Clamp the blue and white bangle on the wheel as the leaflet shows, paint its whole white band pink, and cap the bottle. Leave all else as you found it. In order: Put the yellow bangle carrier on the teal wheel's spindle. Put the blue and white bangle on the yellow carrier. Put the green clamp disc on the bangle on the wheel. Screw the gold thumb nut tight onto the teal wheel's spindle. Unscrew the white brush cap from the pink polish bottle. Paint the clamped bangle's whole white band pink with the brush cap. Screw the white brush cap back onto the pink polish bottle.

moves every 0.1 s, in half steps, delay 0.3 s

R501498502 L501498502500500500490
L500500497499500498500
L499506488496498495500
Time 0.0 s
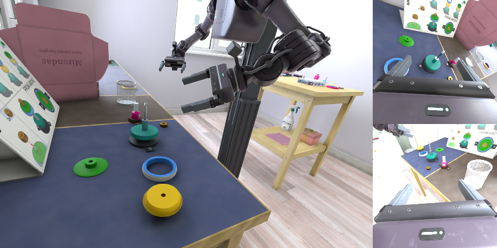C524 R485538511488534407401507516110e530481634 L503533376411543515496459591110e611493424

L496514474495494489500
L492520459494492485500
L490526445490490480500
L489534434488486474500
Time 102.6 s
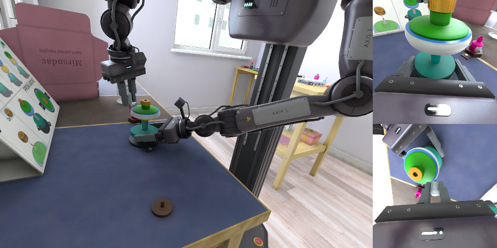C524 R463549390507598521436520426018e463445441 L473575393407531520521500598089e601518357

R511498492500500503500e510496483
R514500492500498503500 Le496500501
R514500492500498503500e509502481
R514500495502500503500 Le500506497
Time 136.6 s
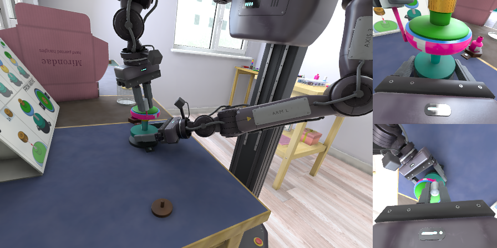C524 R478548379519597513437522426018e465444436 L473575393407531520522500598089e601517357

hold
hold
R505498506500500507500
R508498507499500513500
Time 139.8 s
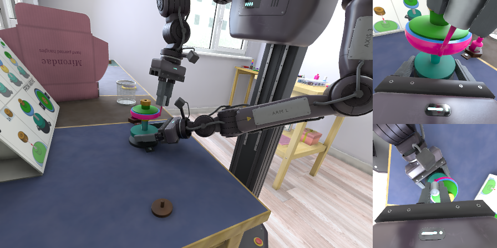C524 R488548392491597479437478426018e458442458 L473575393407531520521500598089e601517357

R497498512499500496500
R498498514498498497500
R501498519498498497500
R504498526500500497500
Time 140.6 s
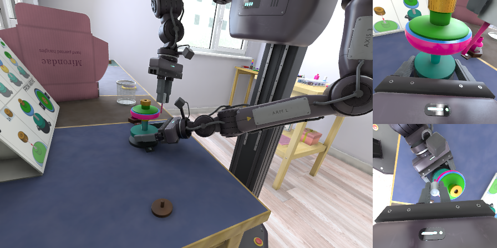C524 R488548399498597478436482425018e457442469 L473575393407531520521500598089e601517357

R435506570514502499500e510516562
R428508567514502499500e512506551
R427508563514500499500e511498539
R431510558513500498500e508496524
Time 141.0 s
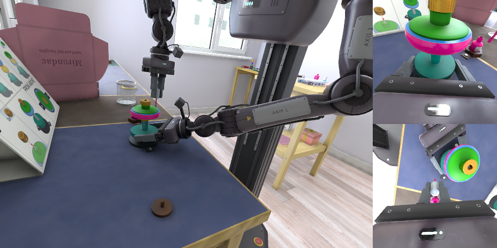C524 R479549415500599487436490424018e459444484 L473575393407531520521500598089e601517357

R444516548510500500500e504506512
R460520534508502501500e501516509
R481518519e500516500
R496514505
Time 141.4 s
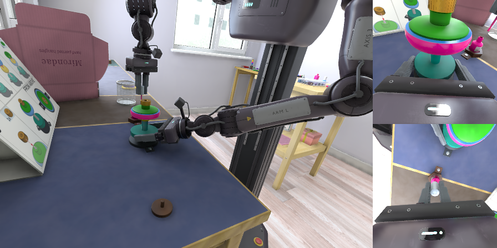C524 R463552428501600496435498424018e461444494 L473575393407531520521500598089e601518357

R502508499
hold
hold
hold
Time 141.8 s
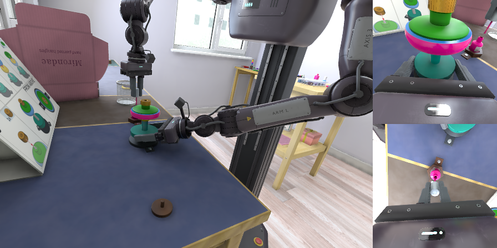C524 R459555432501600499435500424018e462447495 L473575393407531520521500598089e601518357

R503502500
R502506499
R502514499
R503522498
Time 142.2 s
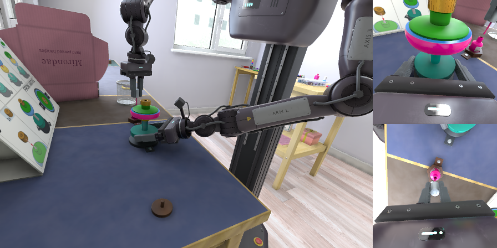C524 R459556431501600499435500424018e462447495 L473575393407531520521500598089e601518357

R503528498
R503530500
R503528500
R503524500
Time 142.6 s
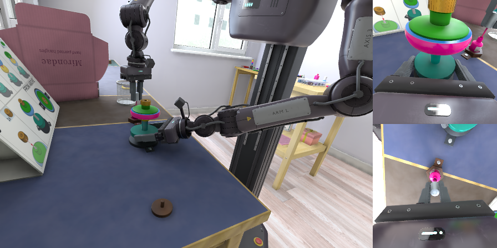C524 R459560431501600499435500424018e461448493 L473575393407531520521500598089e601518357

R503516500
R503510500
R502504499
R503504500
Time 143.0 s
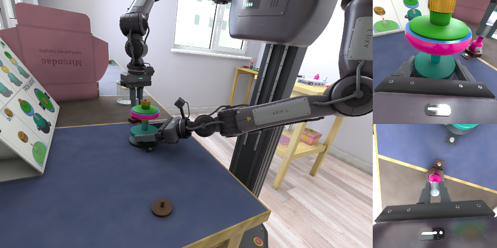C524 R459567431501600499435500424018e460451491 L473575393407531520521500598089e601518357

hold
hold
hold
hold
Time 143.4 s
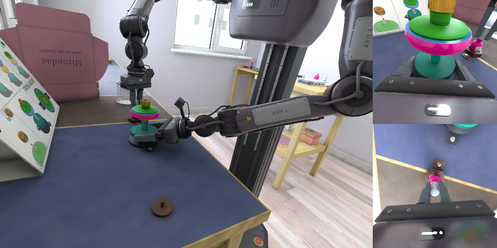C524 R459568431501600499435500424018e460452490 L473575393407531520521500598089e601518357

R503502500
R503506500
R503506500
R502506499500504500500
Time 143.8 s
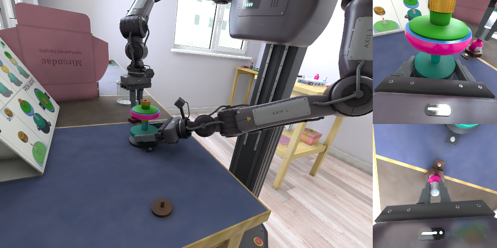C524 R459568431501600499435500424018e460452490 L473575393407531520521500598089e601518357

R502504499500522500500
R503502500500548500500
R503502500500574500500
R503502500500594500500
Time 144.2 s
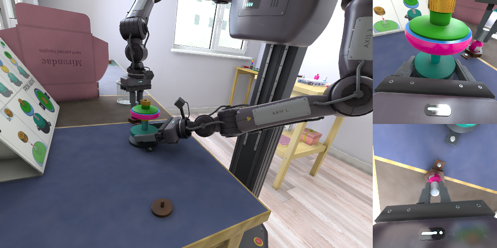C524 R459569431501600499432500426018e460453489 L473575393407531520521500598089e601518357

R503502500499602498500
R501502502499602498500e502508503
R503502500500602500500
R503502500502604499500
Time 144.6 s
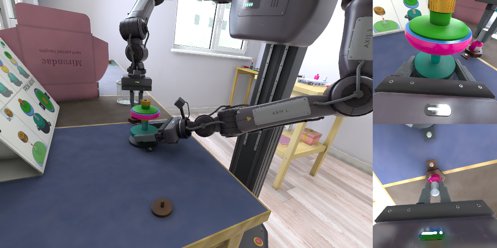C524 R459569431500600499403500477018e461455491 L473575393407531520521500598089e601518357

R503502500499604498500
R503502500500602500500
R503502500500602500500
R503502500500602500500
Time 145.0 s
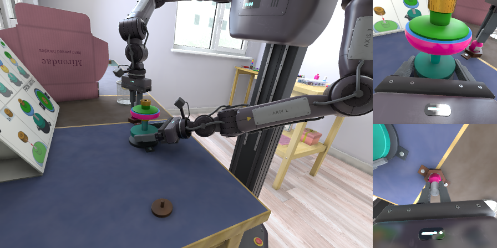C524 R458570431500600500415501552018e462457492 L473575393407531520521500598089e601517357

R503502500499604498500e502508503
R503502500499604498500
R503502500500602500500
R503502500500602500500
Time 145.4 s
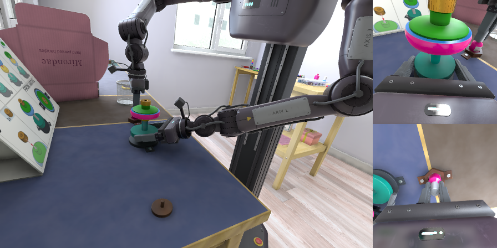C524 R458570431500600500475500597018e463460494 L473575393407531520521500598089e601517357

R503502500499604498500
R503502500499604498500e502508499
R503502500500602500500
R503502500500602500500
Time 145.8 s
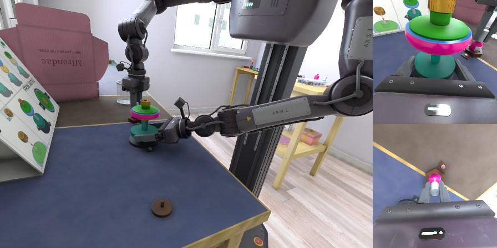C524 R458570431500600500551500586018e463463495 L473575393407531520521500598089e601517357

R503502500499604498500
R503502500499604498500
R503502500502602499500
R503502500502602499500e500506497
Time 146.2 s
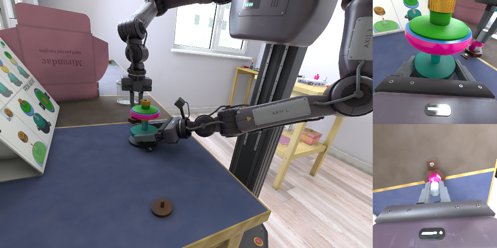C524 R458570431500600500597500526018e464464496 L473575393407531520521500598089e601518357

R503502500500604500500
R503502500500604500500
R503502500500604500500
R503502500499600498500
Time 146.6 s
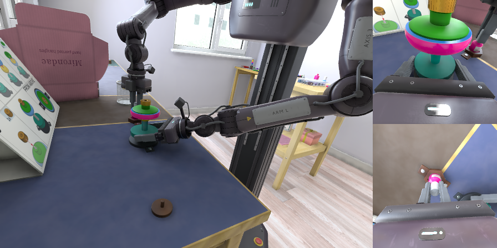C524 R459570431501600500587500450018e465467496 L473575393407531520521500598089e601518357

R503502500499584498500
R503502500500562500512
R503502500500534500500e498500494
hold
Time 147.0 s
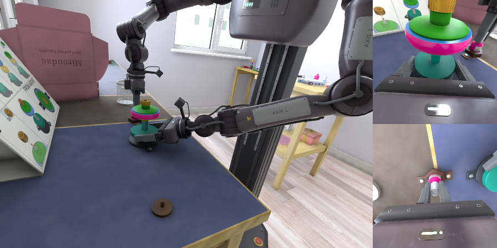C524 R459570431501600500529499404018e466469498 L473575393407531520521500598089e601518357

hold
hold
hold
R503496500500476500500
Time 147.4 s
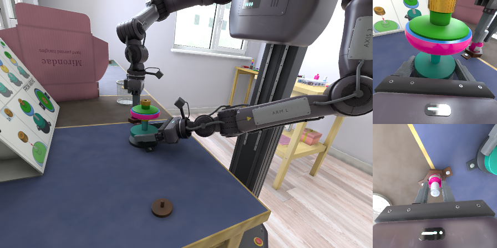C524 R459571431501600500508500400030e466469498 L473575393407531520521500598089e601517357

R503498500500450500500
R502498499500426500500
R502498499500408500500
R503498500498400501500
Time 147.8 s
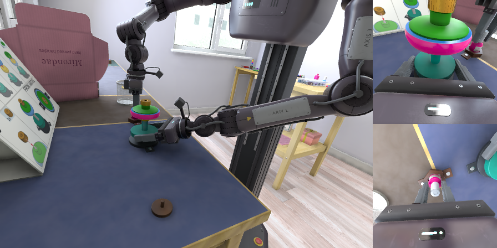C524 R459570431501600500521500402030e466469498 L473575393407531520521500598089e601517357

R501498502498398501500e492486493
R501500502500398500500
R502498499498396501500
R503498500498398501500
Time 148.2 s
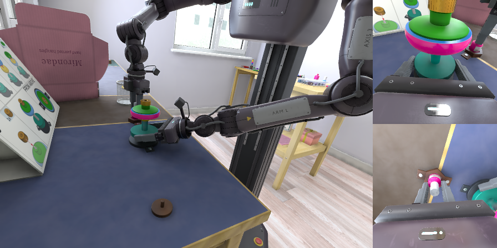C524 R459570431501600500579499439030e466468497 L473575393407531520521500598089e601517357

R503498500501398502500
R502498499501398502500
R503500500498398501500e494488492
R503498500498398501500
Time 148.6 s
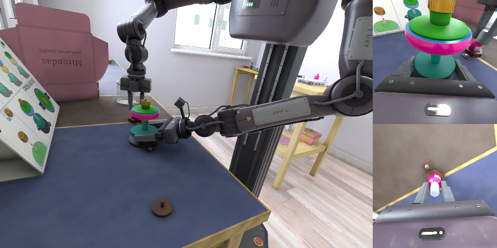C524 R458570431501600500600499504030e465465496 L473575393407531520521500598089e601518357

R503498500500398500500
R503498500500398500500
R502498499498398501500
R503498500498398501500e494486492
